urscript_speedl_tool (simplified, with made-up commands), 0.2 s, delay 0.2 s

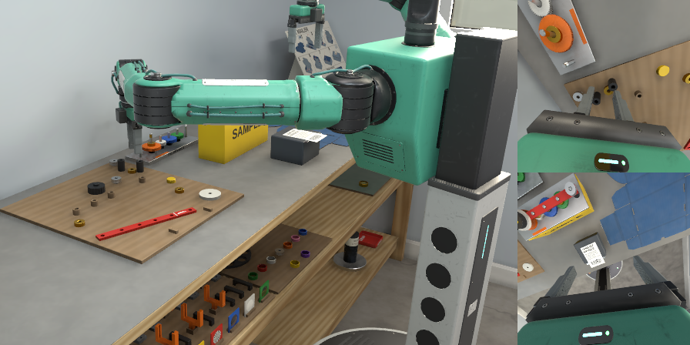R 149 311 1777, 0 100 0, 69 0 72, 110. L -327 559 1536, 0 100 0, 50 0 -87, 36. Base. Camera 1496, 1 38 93, 100 -3 0

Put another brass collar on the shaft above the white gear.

right: speedl(in_tool([-0.001, -0.002, 0.000, 0.00, 0.00, 0.00]), a=5)
right: rq_move(0)
left: speedl(in_tool([-0.017, 0.028, 0.061, 0.00, 0.01, 0.46]), a=5)
left: rq_move(172)
set_base([0.000, 0.000, 0.00])
